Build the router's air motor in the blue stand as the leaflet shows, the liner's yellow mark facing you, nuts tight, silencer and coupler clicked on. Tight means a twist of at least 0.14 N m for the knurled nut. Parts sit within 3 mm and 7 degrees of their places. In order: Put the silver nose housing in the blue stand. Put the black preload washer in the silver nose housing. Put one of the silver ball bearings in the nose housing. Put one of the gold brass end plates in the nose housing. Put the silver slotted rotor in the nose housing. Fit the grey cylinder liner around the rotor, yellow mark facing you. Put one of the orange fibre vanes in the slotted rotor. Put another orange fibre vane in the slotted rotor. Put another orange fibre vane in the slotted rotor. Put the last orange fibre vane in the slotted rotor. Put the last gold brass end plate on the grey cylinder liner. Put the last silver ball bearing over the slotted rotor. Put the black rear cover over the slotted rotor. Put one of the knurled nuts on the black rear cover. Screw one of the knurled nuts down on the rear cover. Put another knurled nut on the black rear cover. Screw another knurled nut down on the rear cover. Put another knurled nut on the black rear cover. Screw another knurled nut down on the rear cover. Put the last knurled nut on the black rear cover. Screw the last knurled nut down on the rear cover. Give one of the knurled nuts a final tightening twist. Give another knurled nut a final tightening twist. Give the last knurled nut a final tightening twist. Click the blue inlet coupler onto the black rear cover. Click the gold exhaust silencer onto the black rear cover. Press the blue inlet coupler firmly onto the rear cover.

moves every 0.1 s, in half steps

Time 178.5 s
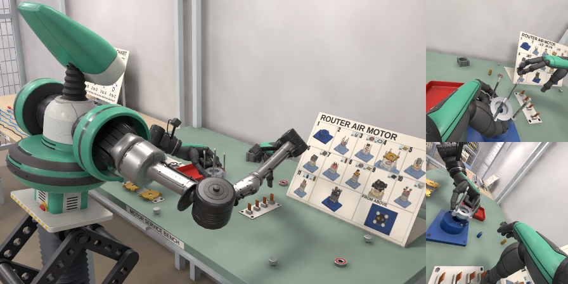C520 R539652596490594533473466590096t515488623i521606624m504606625r487607622l472604602e499631498 L499660608559561447433500426034t515488624i516423625m506455563r490457556l478459551e391649671

L493510497494496497500
L494510497
hold
L500500500498500500500
hold
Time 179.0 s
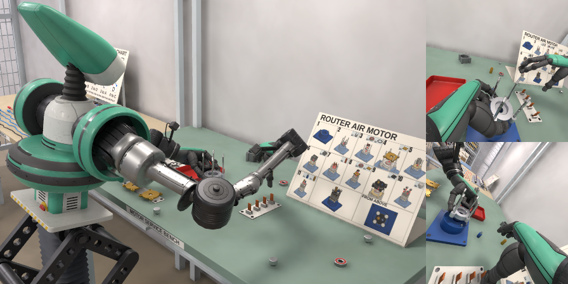C520 R539652596490594533473466590096t515488623i521606624m504606625r487607622l472604602e499631498 L498662607560559446434498425034t515488624i516423625m506455563r490457556l478459551e390651670

L498498500
hold
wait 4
L500500500
L500502500502502498500
L500504500
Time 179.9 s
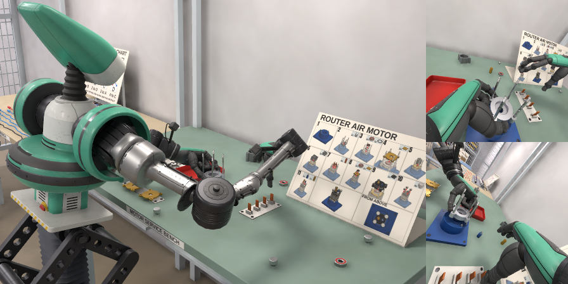C520 R539652596490594533473466590096t515488623i521606624m504606625r487607622l472604602e499631498 L498662607560559446434499425034t515488624i516423625m506455563r490457556l478459551e389651670

L500506500
L498506500
L498504500
hold
hold
hold
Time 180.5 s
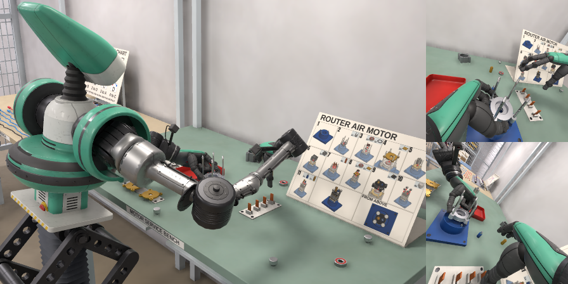C520 R539652596490594533473466590096t515488623i521606624m504606625r487607622l472604602e499631498 L498664607560559446434499425034t516488625i516423625m506455563r490457556l478459551e389652670

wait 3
L498498500
hold
hold
L500508500
L500516500
L498512500
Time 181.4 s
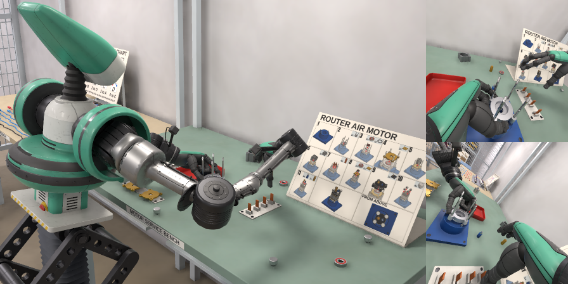C520 R539652596490594533473466590096t515488623i521606624m504606625r487607622l472604602e499631498 L498666607560559446434499425034t516488625i516423625m506455563r490457556l478459551e388652669

L498504500
hold
hold
Lt502479497i502520496
L500496500t500493499i500507499
Lt500501500i500499500
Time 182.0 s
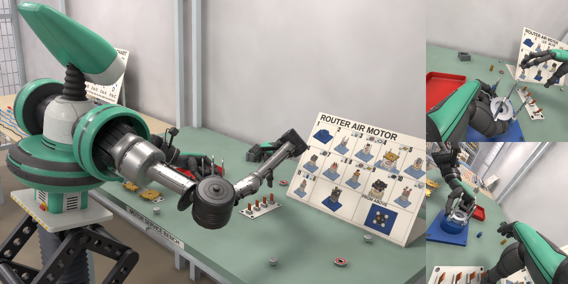C520 R539652596490594533473466590096t515488623i521606624m504606625r487607622l472604602e499631498 L498666607560559446434499425035t515488624i515423625m506455563r490457556l478459551e388653669

Lt500501500i500499500
Lt501502500i501498500
Lt501502500
L500498500t500505500i500494500m500500502r500501501l500501501
Lt500509500i500489500m500501506r500500503
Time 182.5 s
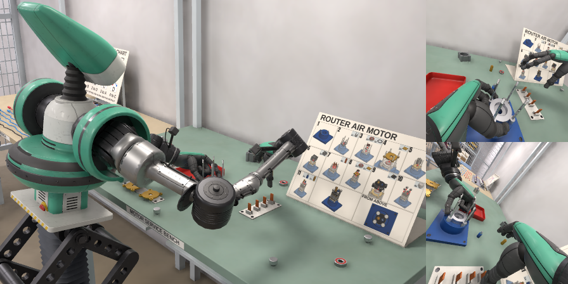C520 R539652596490594533473466590096t515488623i521606624m504606625r487607622l472604602e499631498 L498666607560559446434499425040t516492624i516419625m506455563r490457556l478459551e388653669

Lt499507500i499489500r500501504l501502505
Lt500504500m500500506r500503505l501501504
Lm500500506r500502506
L498498502t500499500l500500502
L491490506t500499500e496490511
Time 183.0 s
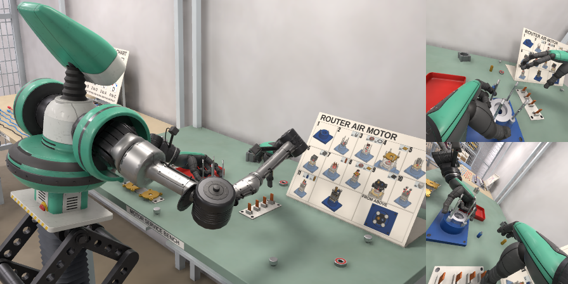C520 R539652596490594533473466590096t515488623i521606624m504606625r487607622l472604602e499631498 L498666607560559446434499425052t515499624i515408625m506456573r490460564l478460556e388653669

L483480513m500500501r500500502l500500502
L475472522
L471466525l501500502
L468464526
L468464526
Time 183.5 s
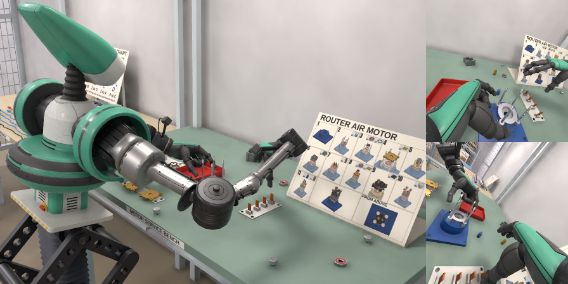C520 R539652596490594533473466590096t515488623i521606624m504606625r487607622l472604602e499631498 L491658613560559446434499425051t515498624i515408625m506456574r490460566l479461558e382648675

L473468525l500500501e473472523
L480474521
L488484512
hold
hold
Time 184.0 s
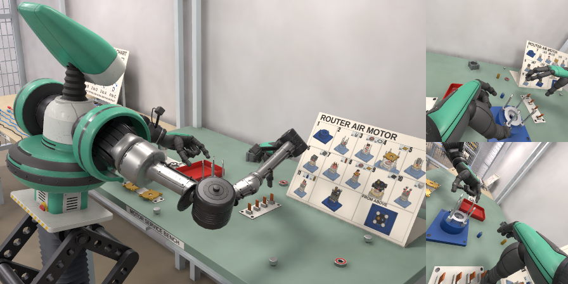C520 R539652596490594533473466590096t515488623i521606624m504606625r487607622l472604602e499631498 L486653617560559446434499425051t515498624i515408625m506456574r490460566l478461559e377644679

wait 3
Lt500501500i500498500
Lt500506500i500493500
Lt500511499i500489499
Lt500512499i500489499
hold
Lt500504499
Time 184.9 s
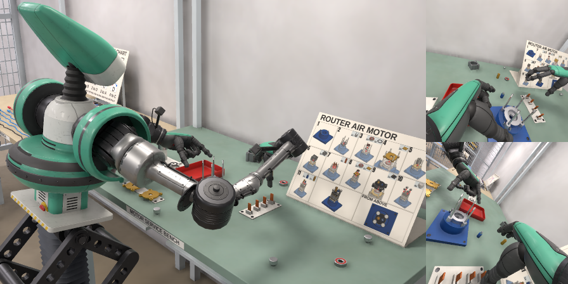C520 R539652596490594533473466590096t515488623i521606624m504606625r487607622l472604602e499631498 L486653617560559446434499425071t515511623i515395624m506456574r490460566l478461559e377644679

hold
hold
hold
hold
L497492507502498502500t500492502i500503501
L490486518505496505500t500486502i500508501
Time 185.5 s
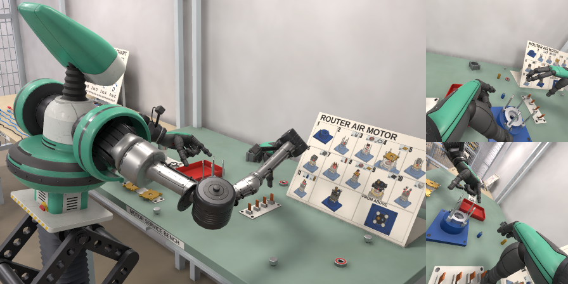C520 R539652596490594533473466590096t515488623i521606624m504606625r487607622l472604602e499631498 L486652618560560447434499425067t515509624i515398625m506456574r490460566l478461559e377643679

L484488530506494509500t500485500i500512501
L480494541510490512500t500488495i500510500
L476498550513486517500t500490490
L473504556516482521500t501489484i500506491e495470513
L470508559517480526500t501490487i501510484
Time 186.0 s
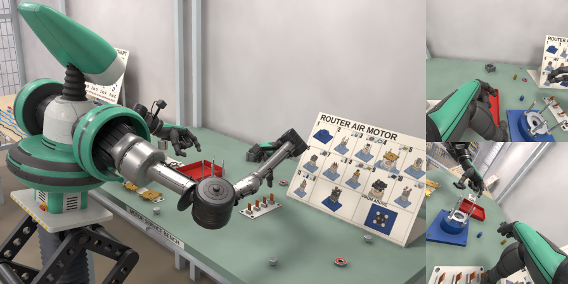C520 R539652596490594533473466590096t515488623i521606624m504606625r487607622l472604602e499631498 L480652632556574462445499417037t516487612i515415622m506456574r490460566l478461559e375637682

L469510563519478530500t500495492i501511483
L469512563520476534500t500496497i501508490
L472514562517474536500i500503496
L474516562515474538500t500496499i500499501e528476503
L474518562515474538500t500499500i500501500
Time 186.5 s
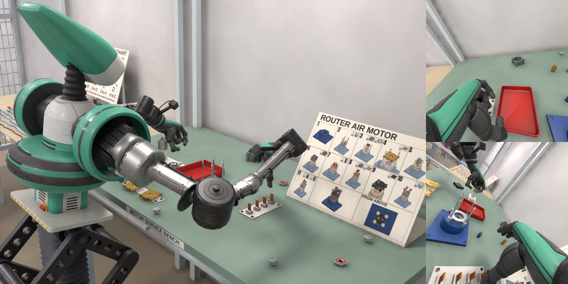C520 R539652596490594533473466590096t515488623i521606624m504606625r487607622l472604602e499631498 L471657650534593486465499406026t516481607i516423608m506456574r490460566l478461559e378631684

L474522562513476537500
L474524560512476535500
L477524557508480532500
L478524551505484527500e507480503
L481524545504486521500e501472506
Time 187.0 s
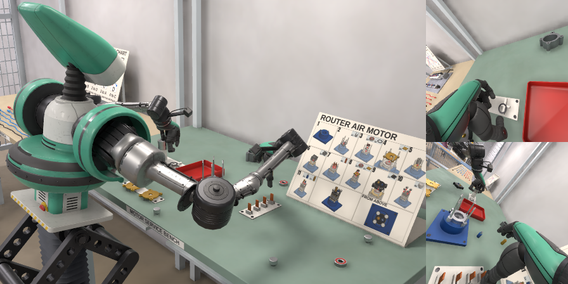C520 R539652596490594533473466590096t515488623i521606624m504606625r487607622l472604602e499631498 L464664666507600498484500401026t516481607i516425608m506456574r490460566l478461559e382627684

L485524538503488515500e499484504
L489526524502492511500e498498502
L493528515503496507500
L498524508
L500520500
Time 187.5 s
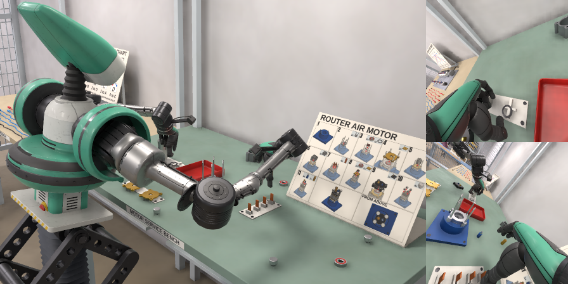C520 R539652596490594533473466590096t515488623i521606624m504606625r487607622l472604602e499631498 L461671672500600500489500401026t516481607i516425608m506456574r490460566l478461559e381626684

L498510498
hold
hold
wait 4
L502516500
L502532500
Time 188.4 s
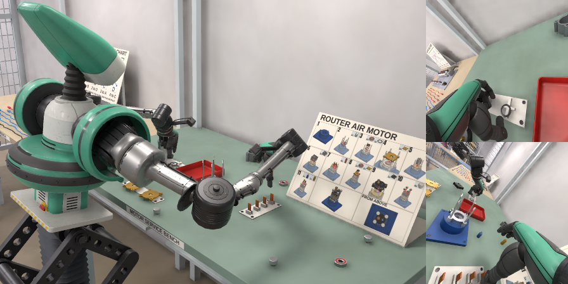C520 R539652596490594533473466590096t515488623i521606624m504606625r487607622l472604602e499631498 L461673672500600500489501401026t516481607i516425608m506456574r490460566l478461559e381628684

L502536500
L500532500
L498526500
L500520500
L500510500
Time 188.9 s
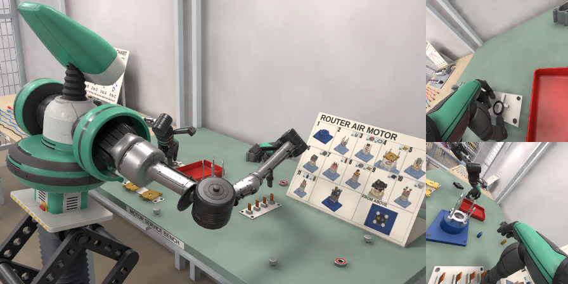C520 R539652596490594533473466590096t515488623i521606624m504606625r487607622l472604602e499631498 L462681672500600500489500401026t516481607i516425608m506456574r490460566l478461559e381631683

hold
hold
Lt501495500i501506500
Lt501489500i501511500
Li501511500
Li501505500
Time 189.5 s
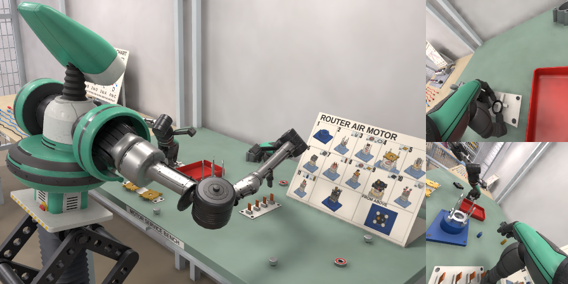C520 R539652596490594533473466590096t515488623i521606624m504606625r487607622l472604602e499631498 L462681672501600500489501401017t518475608i517431609m506456574r490460566l478461559e381631683

Lt498504498i500502498
Lt498502498i501504497m500500497r500500497l500500498
L500498500l501500497
L500488500t499498499i501506498m500500497r500500497
L498482498m500500497r500500497l501499498
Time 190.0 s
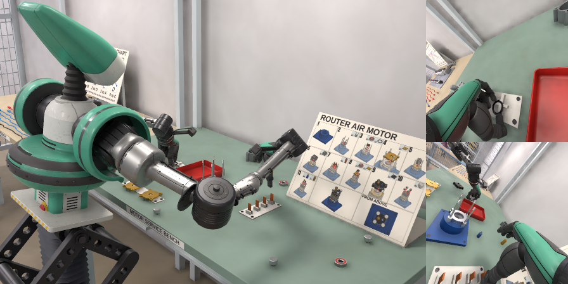C520 R539652596490594533473466590096t515488623i521606624m504606625r487607622l472604602e499631498 L462681672500600500489500401017t517477606i517434607m506456571r490460563l479461557e381631683

L498480498500500500500t500497499i501505499m500500497r500500497l500500498
L500482500t501497500i501503500m500500497l500500498
L500486500t501497501i500500502m500500505r500500505l500501504
Lt501496501m500500506
Lt500498501i499499501
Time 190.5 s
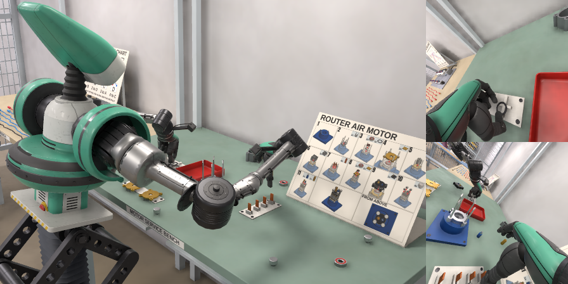C520 R539652596490594533473466590096t515488623i521606624m504606625r487607622l472604602e499631498 L462677672500600500489500401010t517472606i518438608m506457572r490460565l479461558e381630683

Lt500499499i500502499r500500501l500500501
L502490500500508500500t500502499i500499499
L506480501500518500500t499508502i499492500
L506482503500538500500t498511502i498485500
L504492503500560500500t498510501i498486500
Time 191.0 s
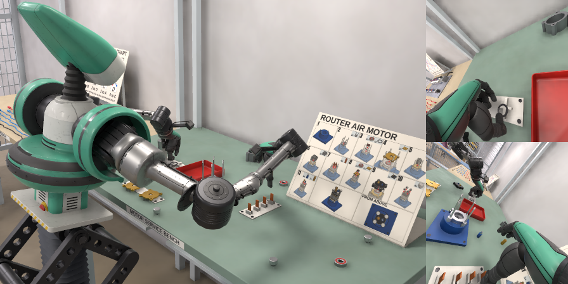C520 R539652596490594533473466590096t515488623i521606624m504606625r487607622l472604602e499631498 L463674672500600500474500404019t517478608i517431608m506456574r490460566l479461559e378628685

L502498502500570500500i499492500
L500498502500572500500e435480510
L500498500500574500500
L502498500498574500500t501501500
L502498500498574500500
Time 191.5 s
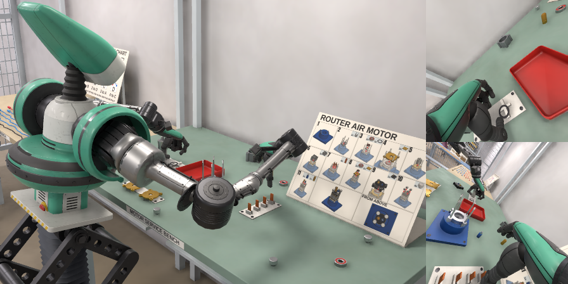C520 R539652596490594533473466590096t515488623i521606624m504606625r487607622l472604602e499631498 L463674672499600500419500442029t516483607i516423608m506456574r490460566l479461559e362623687

L502500502498574500500e459480500
L502500502498574500500
L502500502498570500500
L502498500498548498500
hold
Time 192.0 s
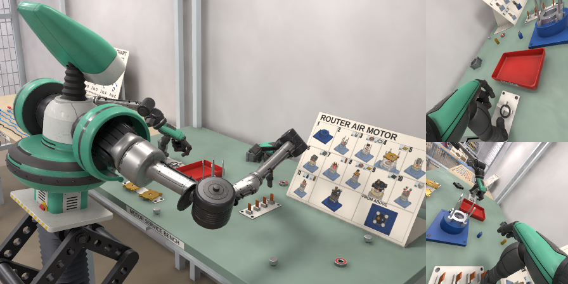C520 R539652596490594533473466590096t515488623i521606624m504606625r487607622l472604602e499631498 L464674672500600500400500499030t516484607i516423608m506456574r490460566l479461559e356620687

hold
L498500500500500500500
hold
hold
hold
L500514500
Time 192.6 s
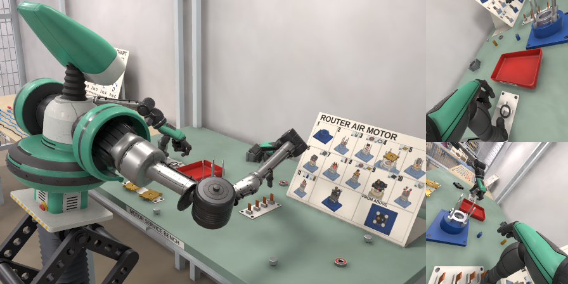C520 R539652596490594533473466590096t515488623i521606624m504606625r487607622l472604602e499631498 L463674672500600500400500501030t516484607i516423608m506456574r490460566l479461559e356620687

L500526498
L500530498
L498526500
L500520500
L500514500
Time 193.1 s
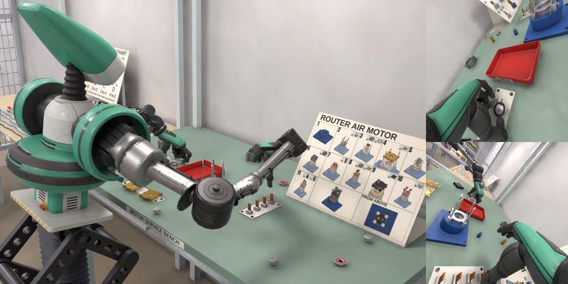C520 R539652596490594533473466590096t515488623i521606624m504606625r487607622l472604602e499631498 L464681672500600500400500501030t516484607i516423608m506456574r490460566l479461559e356622687

L500508498
hold
L500500500
hold
Lt500499499i500503500
Lt501493499i501508500
Lt501488499i501512500
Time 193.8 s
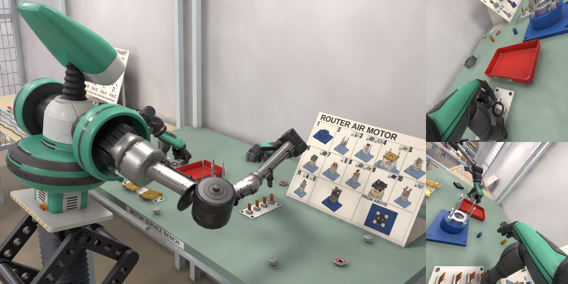C520 R539652596490594533473466590096t515488623i521606624m504606625r487607622l472604602e499631498 L464682672500600500400500501024t517480607i517428608m506456574r490460566l479461559e356623687

Lt501488500i501512500
Li501505500
Lt499503500i500501499
Lt499505499i500503498m500500499r500500499l500500499
Lt499504499m500500497r500500497l501500497
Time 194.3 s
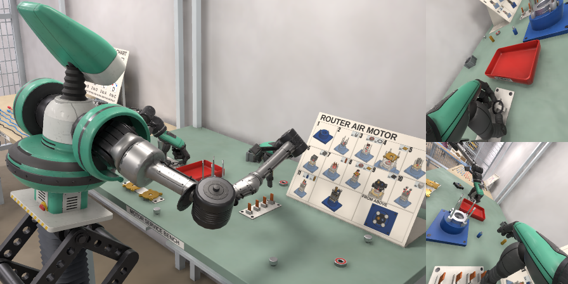C520 R539652596490594533473466590096t515488623i521606624m504606625r487607622l472604602e499631498 L464682672500600500400500501017t516477606i518435607m506456573r490460565l479461559e356623687

Lt500499499i501505499
Lt500499500i500503500m500500497r500500497
Lm500500497r500500497l500499498
Lm500500497r500499498
hold
L498500502r499499499l500499499
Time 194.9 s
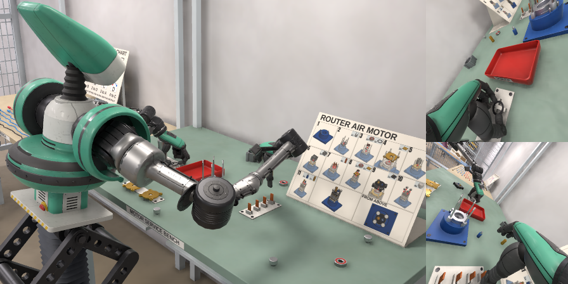C520 R539652596490594533473466590096t515488623i521606624m504606625r487607622l472604602e499631498 L464681672500600500400500501016t516477606i518436607m506456568r490459561l479460555e356623687

L498494502t500499500i500503499m500500499
L498486502t501497499i501505498m500500498r500499498l500499498
L500482502i501505498r500499498
L500482498i500503499
L500480498
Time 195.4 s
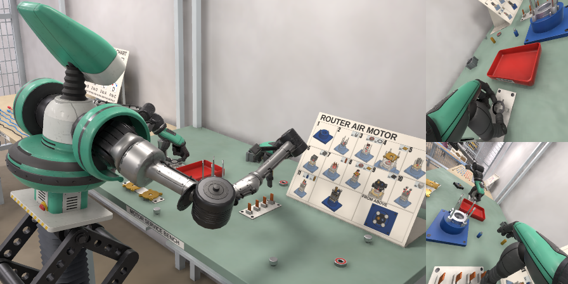C520 R539652596490594533473466590096t515488623i521606624m504606625r487607622l472604602e499631498 L463678672500600500400500501015t517476607i518436608m506456566r490458559l478459553e356622687

L500480500t499499499i501504499l500500501
L500482500t499499499r500500501
L500484500
L500490500
hold
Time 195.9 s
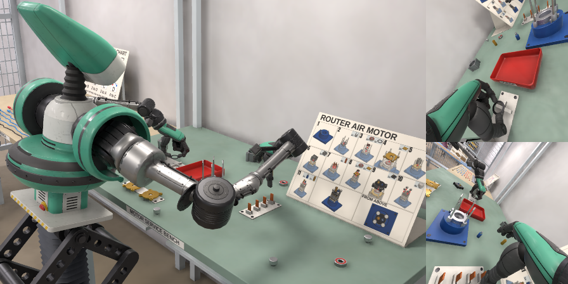C520 R539652596490594533473466590096t515488623i521606624m504606625r487607622l472604602e499631498 L463674672500600500400500501015t517476607i518436608m506456566r490458559l478459554e356620687

Lr500500499l501500499
hold
Lt499498499
hold
Lt500498499i500503499r499500502l501500501
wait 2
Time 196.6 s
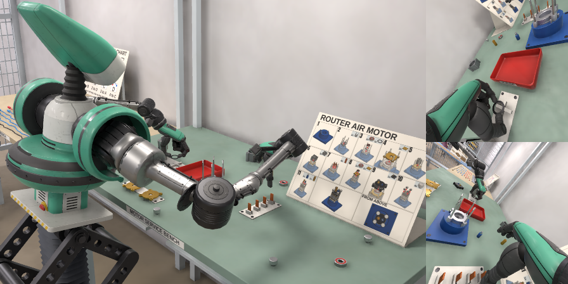C520 R539652596490594533473466590096t515488623i521606624m504606625r487607622l472604602e499631498 L464674672500600500400500501014t517475607i518436609m506456566r490458560l479459554e356620687

Lr499500502l501500501
Ll501500501
Li501502499l501500501
Lr499500502l501500501
Ll501500501
Ll501500501
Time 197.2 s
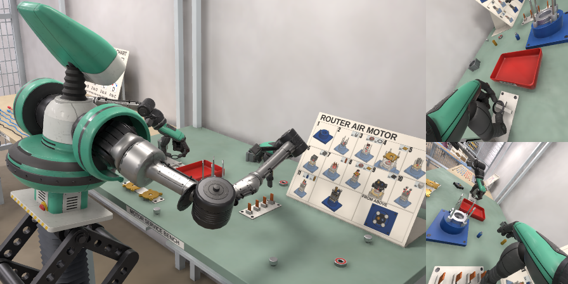C520 R539652596490594533473466590096t515488623i521606624m504606625r487607622l472604602e499631498 L464674672500600500400500501014t517475606i518435609m506456566r488458563l479459557e356620687

Lr499500502l501500501
Li500502499l501500501
hold
hold
L498486500r500499508l499500507e500488502
L501472496500498500500
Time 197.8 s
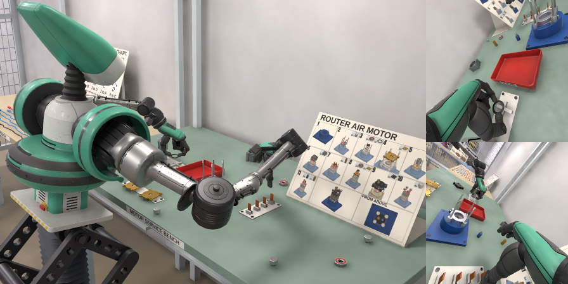C520 R539652596490594533473466590096t515488623i521606624m504606625r487607622l472604602e499631498 L463672672500600500400500500014t517475606i518435609m506456566r488458569l478460561e356620687

L506462489500496500500r500498508l499499507
L513458476500494500500r500497509l499498507
L519458463500490500500r500497509l499498507
L526460452500486500500r500496509l499497507
L531460445500484500500
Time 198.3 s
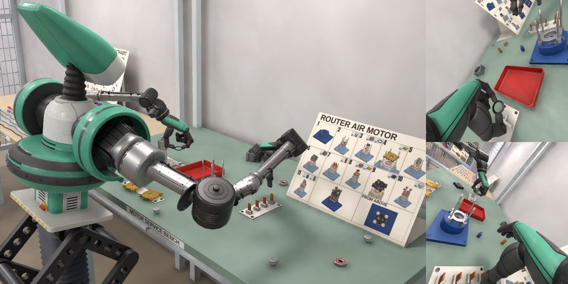C520 R539652596490594533473466590096t515488623i521606624m504606625r487607622l472604602e499631498 L468662663500600500400500491014t517475606i518435609m506456566r488454582l476457572e362617688

L534462439500482500500
L535464435500480500500
L537468434500478500500e579486493
L538470432500476500500e584482488
L536472432500476500500
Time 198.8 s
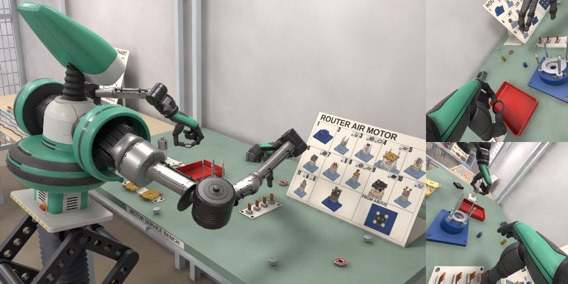C520 R539652596490594533473466590096t515488623i521606624m504606625r487607622l472604602e499631498 L478653645500600500404500471014t517475606i518435609m506456566r488453583l476456573e381614686

L538472432500476498500
L538474432500478498500
L538478430500478500500
L536480430500478500500
L536482432500480500500e579480448
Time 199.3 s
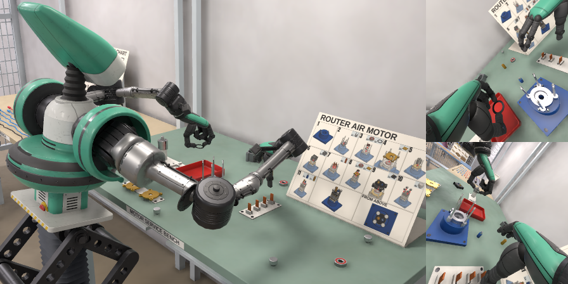C520 R539652596490594533473466590096t515488623i521606624m504606625r487607622l472604602e499631498 L488647626500600500413500451014t517475606i518435609m506456566r488453583l476456573e405611677

L535484433500482500500e571478447
L533486437500484500500
L529490443500486500500
L528494450500490498500
L522500457500492498500
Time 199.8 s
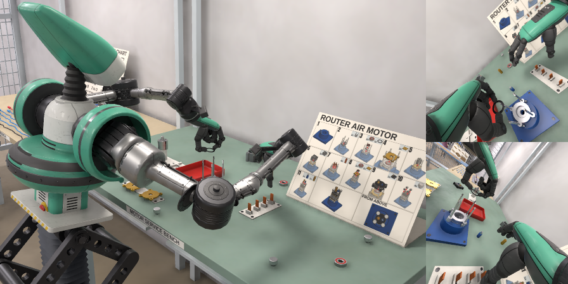C520 R539652596490594533473466590096t515488623i521606624m504606625r487607622l472604602e499631498 L497644611500600500420500440014t517475606i518435609m506456566r488453583l476456573e421608662

L517506467500494500500
L512514478500496500500
L506518489
L501516496
L500510500
